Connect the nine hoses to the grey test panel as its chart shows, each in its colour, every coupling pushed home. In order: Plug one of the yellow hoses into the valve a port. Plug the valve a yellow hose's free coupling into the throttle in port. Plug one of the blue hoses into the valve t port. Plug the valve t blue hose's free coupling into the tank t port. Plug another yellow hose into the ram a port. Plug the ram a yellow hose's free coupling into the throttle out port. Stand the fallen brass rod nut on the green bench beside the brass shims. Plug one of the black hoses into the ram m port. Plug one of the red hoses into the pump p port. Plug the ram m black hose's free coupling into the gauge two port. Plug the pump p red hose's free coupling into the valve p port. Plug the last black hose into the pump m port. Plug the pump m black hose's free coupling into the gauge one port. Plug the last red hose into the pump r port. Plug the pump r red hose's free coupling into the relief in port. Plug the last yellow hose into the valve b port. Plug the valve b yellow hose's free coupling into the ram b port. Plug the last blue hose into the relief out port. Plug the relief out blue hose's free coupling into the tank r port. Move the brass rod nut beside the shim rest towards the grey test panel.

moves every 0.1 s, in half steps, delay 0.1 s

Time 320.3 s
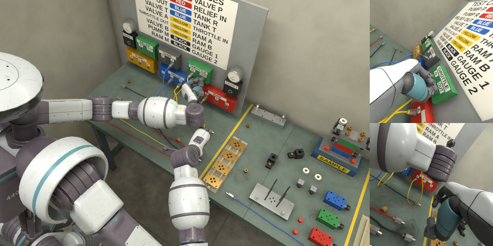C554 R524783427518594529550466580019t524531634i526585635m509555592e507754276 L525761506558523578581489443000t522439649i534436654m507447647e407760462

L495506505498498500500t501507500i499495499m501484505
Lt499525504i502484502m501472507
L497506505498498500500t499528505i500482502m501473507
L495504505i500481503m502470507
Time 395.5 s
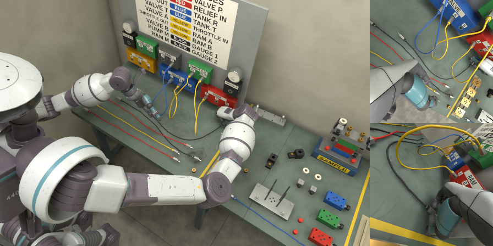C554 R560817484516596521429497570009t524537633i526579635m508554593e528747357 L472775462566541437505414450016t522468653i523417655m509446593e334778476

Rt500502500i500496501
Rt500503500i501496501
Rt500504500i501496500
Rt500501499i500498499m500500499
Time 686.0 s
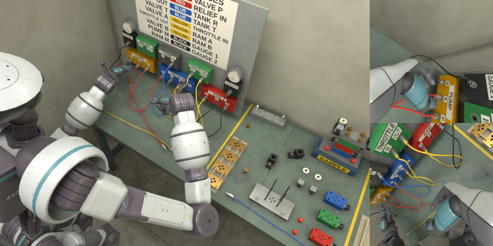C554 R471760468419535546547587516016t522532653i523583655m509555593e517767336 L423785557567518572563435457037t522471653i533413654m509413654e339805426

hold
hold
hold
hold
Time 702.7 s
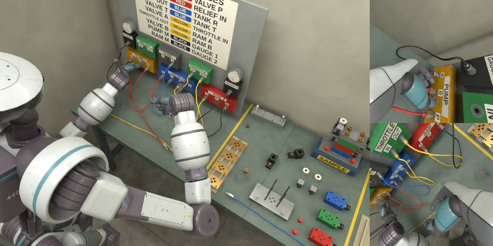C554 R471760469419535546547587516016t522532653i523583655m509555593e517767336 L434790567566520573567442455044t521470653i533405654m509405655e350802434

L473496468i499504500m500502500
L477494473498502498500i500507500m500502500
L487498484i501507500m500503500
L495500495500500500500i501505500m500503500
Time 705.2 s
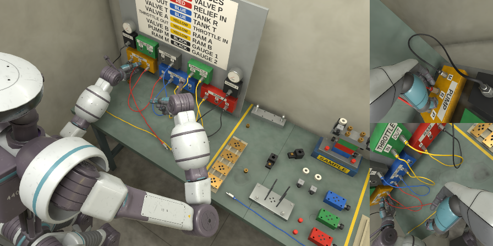C554 R471760468419535546547587516016t522532653i523583655m509555593e517767336 L435791567572512569542414472037t521471653i534413655m509413654e352802432

Lt500498500i500504500m500503500
Lt500497500i500506500m500505500
Lt500496500i500506500m500505500
Li500506500m500505500
Lt500497500i500506500m500505500
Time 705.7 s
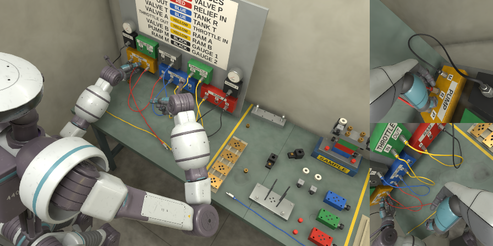C554 R471760468419535546547587516016t522532653i523583655m509555593e517767336 L435791567572513569542414472031t521469653i534417655m509417655e352802432

Lt500497501i500501500m500505500
Lt500497500m500505500
Lt500496500m500505500
Lt500495500m500505500
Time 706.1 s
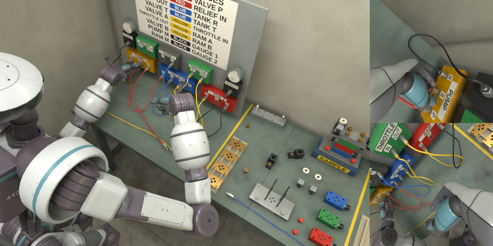C554 R471760469419535546547587516016t522532653i523583655m509555593e517767336 L435791567572513569542414472023t521465653i534421655m509423655e352802432

Lt500495500m500505500
Lt500495500m500505500
Lt500495500m500501500
Lt500495500
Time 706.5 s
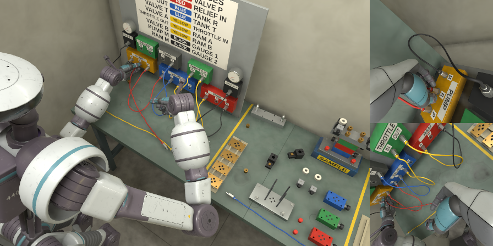C554 R471760468419535546547587516016t522532653i523583655m509555593e517767336 L435791567572513569542414472014t522459653i534420655m509430655e352802432

Lt500495500
Lt500495500
Lt500495500
Lt501491496i499507498m500506497
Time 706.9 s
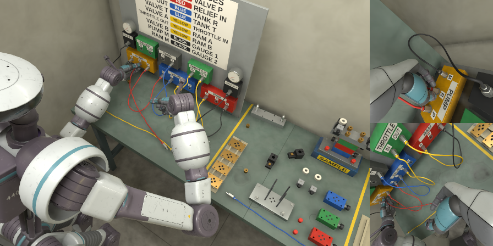C554 R471760468419535546547587516016t522532653i523583655m509555593e517767336 L435791567572512569542414472009t522454654i534420655m509429655e352802432

Lt502480491i498513496m499512494
Lt504470486i497519494m499516492
Lt503470486i497519493
Lt504470486i497522493m500505498
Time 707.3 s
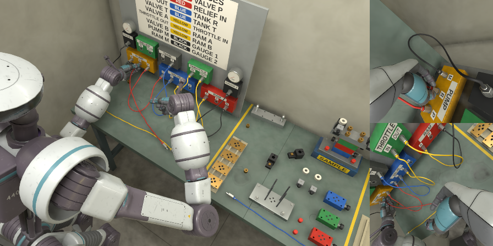C554 R471760469419535546547587516016t522532653i523583655m509555593e517767336 L435792567572513569542414472000t522450652i534420655m508438650e352802432

Lt503474488i497521493m499505498
Lt503473487m499506497
Lt504471486i496522492m499507496
Li496523492
Lt502483493i498513496m500504498
Lt500499500i500501500m500501500
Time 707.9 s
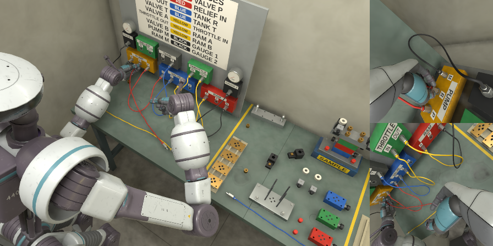C554 R471760468419535546547587516016t522532653i523583655m509555593e517767336 L435791567571513569542414472000t522448651i535420655m508441650e352802432

L500500500502502500500t500501500i500499500m500499500
hold
L500500500500500500500t500500499i499499500m500498500
Lt500500499m500498500
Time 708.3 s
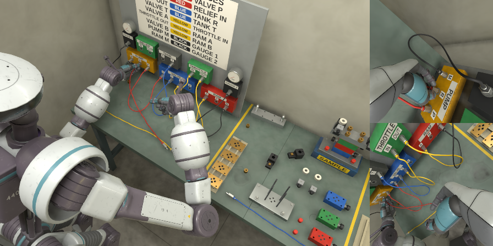C554 R471760468419535546547587516016t522532653i523583655m509555593e517767336 L435791567572512568542414471001t522451652i535418655m508440650e352803432

L500500502t499503500i500496500m500495501
L499500504t499509501i500495499m501487503
L499498508t499510501i499496499m501483504
L498496511t500508501i499500499m502480506
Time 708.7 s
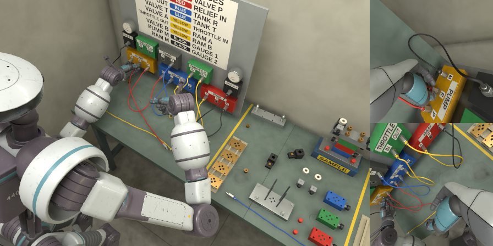C554 R471760468419535546547587516016t522532653i523583655m509555593e517767336 L435791567572512568542414472008t522454652i535415655m508437649e352802432

L498498512i499503500m502481506
Lt500502501i500504500m501489503
Li500504500m500501500
Lt500501500i500503500m499506499
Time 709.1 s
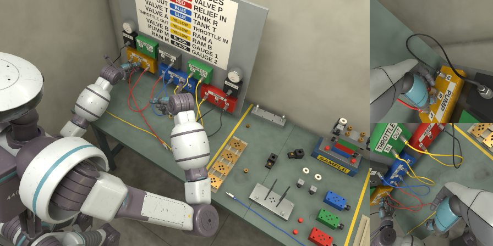C554 R471760469419535546547587516016t522532653i523583655m509555593e517767336 L435791568572512569542414472026t521462653i533416655m510415655e352802433

Li500503500
Li500503500
Lt500499500i500501500
Lt500496500i500503500m500504500
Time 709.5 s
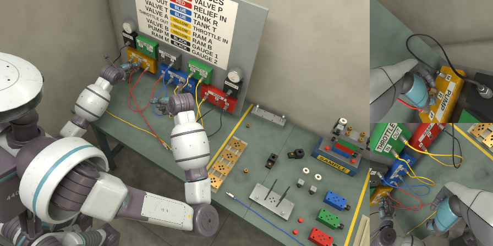C554 R471760468419535546547587516016t522532653i523583655m509555593e517767336 L435791568572512569542414472022t521463653i534421654m509421654e352802433

Li500505500m500505500
Lt500496500m500505500
L500498500t500496500i500505500m500499500
Li500499500
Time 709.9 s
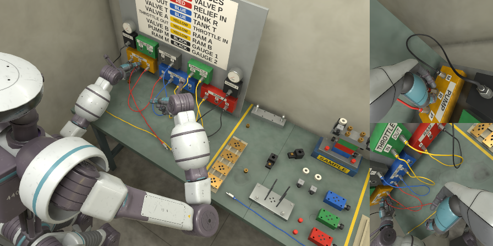C554 R471760468419535546547587516016t522532653i523583655m509555593e517767336 L435791568572512569542414472014t522459653i534424655m509425655e352802433

Lt500496500i500499500
Lt500496500
Lt500496500
Lt500501500i500501500m500501500
Lt501490496i499507498m500507497
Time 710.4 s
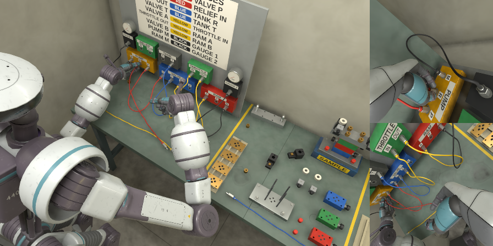C554 R471760468419535546547587516016t522532653i523583655m509555593e517767336 L435791568572512569542414472011t522454653i534424655m509422655e352802433

Lt503476490i498514495m499513494
Lt504466484i497518493m499517492
Li497515494m499517492
Lt503471486
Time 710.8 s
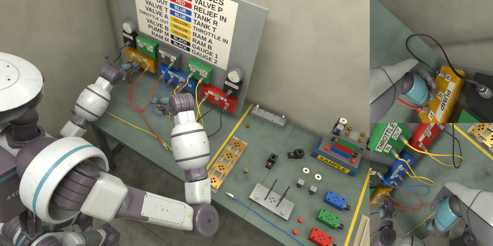C554 R471760469419535546547587516016t522532653i523583655m509555593e517767336 L435791568572512569542414472004t522450652i534428654m508424654e353802433

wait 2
L500500500
L502500502
L503500504t502474488i497514495m500515493
L505500503500500502500t502475489i497513495
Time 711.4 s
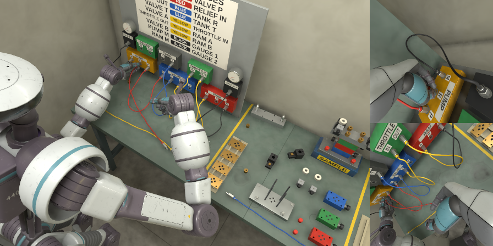C554 R471760468419535546547587516016t522532653i523583655m509555593e517767336 L435791569572512569542414472002t522449651i534428654m508424654e353802433

L505500505508500509500t503472487i497515494m500517492
L507500507513500518500
L509500507516500522500e494496511
L509500509513500520500e494496511
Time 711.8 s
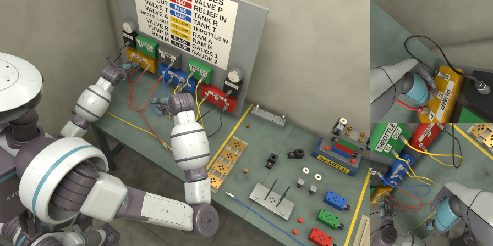C554 R470760468419535546547587516016t522532653i523583655m509555593e517767336 L435791569571513569546417469002t522449651i533428654m508424654e353802433

L510500511502502502500
L508502513489502483500
L508502515484500474500
L508502515481500473500
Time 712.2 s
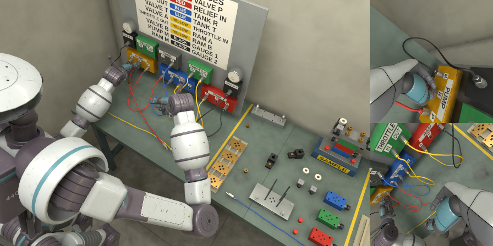C554 R470760468419535546547587516016t522532653i523583655m509555593e517767336 L435791569570515569549420467002t522449651i534428653m508425653e352802434

L509502517482502475500e510494511
L511504517487502480500t504471486m499516493e508494513
L513502516499500496500e506494513
L515502516510500515500
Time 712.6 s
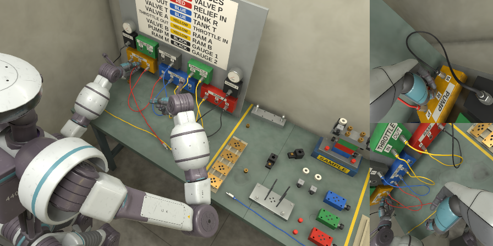C554 R470760468419535546547587517016t522532653i523583655m509555593e517767336 L435790570573510568534409477002t522449651i534428653m508425653e354801434

L515502516518500523500
L514502514518500523500
L513502516505500507500
L511504518492502489500
